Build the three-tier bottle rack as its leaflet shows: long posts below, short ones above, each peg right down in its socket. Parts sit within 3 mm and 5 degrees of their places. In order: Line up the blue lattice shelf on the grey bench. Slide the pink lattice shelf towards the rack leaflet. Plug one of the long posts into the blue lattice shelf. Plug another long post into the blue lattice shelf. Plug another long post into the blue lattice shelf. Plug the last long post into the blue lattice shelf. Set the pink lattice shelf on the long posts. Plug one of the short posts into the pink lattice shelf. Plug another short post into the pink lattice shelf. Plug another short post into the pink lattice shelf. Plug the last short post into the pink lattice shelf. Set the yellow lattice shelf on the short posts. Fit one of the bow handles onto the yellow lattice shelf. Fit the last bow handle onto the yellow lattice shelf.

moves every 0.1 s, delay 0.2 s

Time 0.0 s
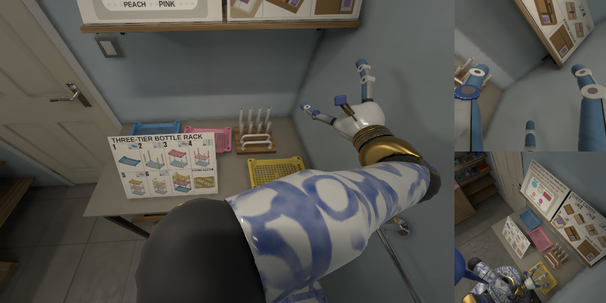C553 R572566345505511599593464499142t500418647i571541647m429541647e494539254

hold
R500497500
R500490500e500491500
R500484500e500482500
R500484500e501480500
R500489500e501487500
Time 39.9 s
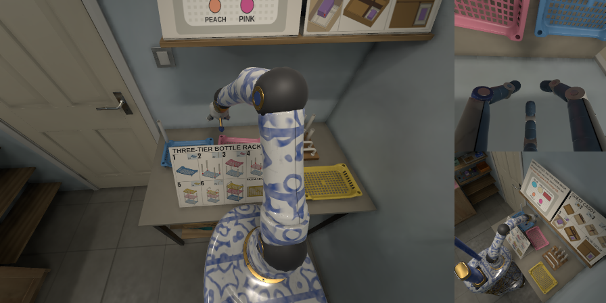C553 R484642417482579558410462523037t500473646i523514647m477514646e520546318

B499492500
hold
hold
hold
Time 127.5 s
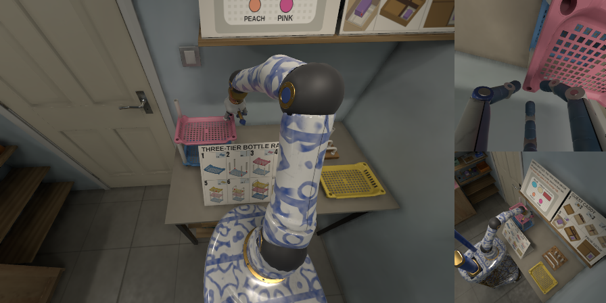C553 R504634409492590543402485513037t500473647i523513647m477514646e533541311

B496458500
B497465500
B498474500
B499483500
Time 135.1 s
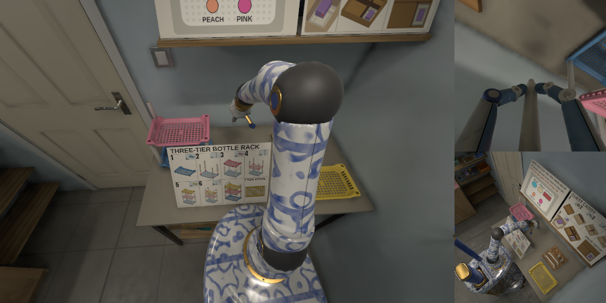C553 R507633408491582556401496489015t500486646i515509647m487508646e527538304

R451492502486491496500i487492493m510495495
R455494504486492496500i486491492m511495494
R466498511487494497500t500511495i485490491m513494493
R477502518489497497500t500512494i483489490m514493492
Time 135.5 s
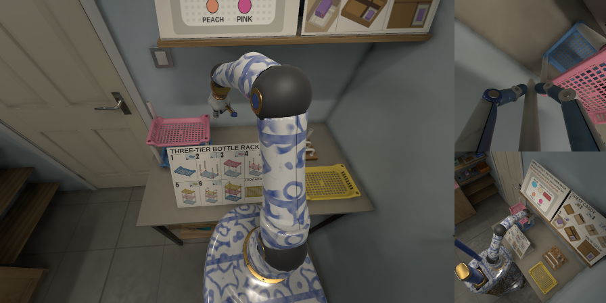C553 R484629408489592537403498475015t500486646i515509647m487508646e520543312

R486504521491499497500t500513494i482489489m515493492
R491504519493500498500
R495503513
R498502506499500500500
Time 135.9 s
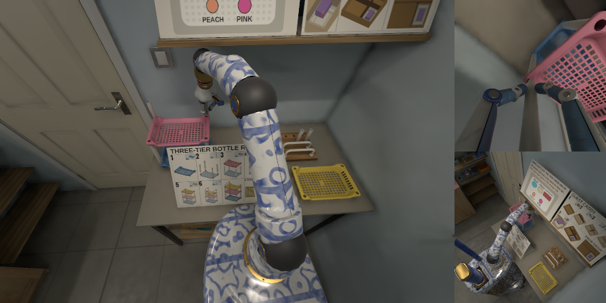C553 R473630413493598520405499470015t500486646i515509647m487507646e512557327

Rt500508497i487491493m510495496
hold
Rm510495495
Rt501509496
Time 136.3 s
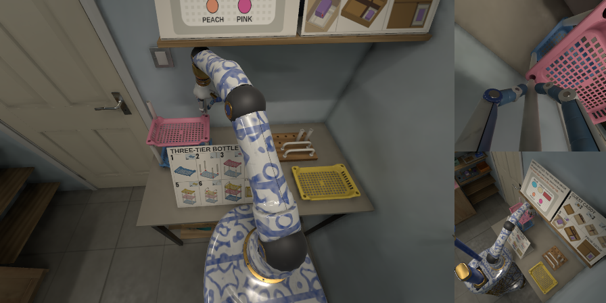C553 R471631417493598516405499470015t500486646i515509647m487508646e510564332

hold
hold
R501499499
R502500497
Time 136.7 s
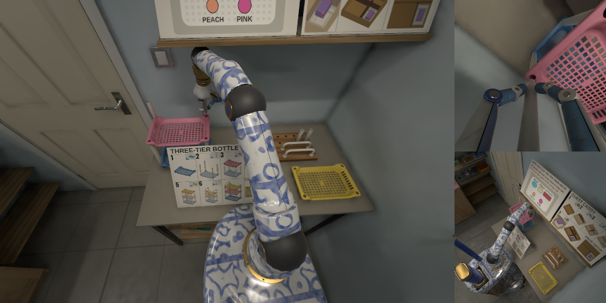C553 R471631417493598516405498470015t500486647i515508647m487508646e510563332

R502501497
R501503498
R500504500
R500505500
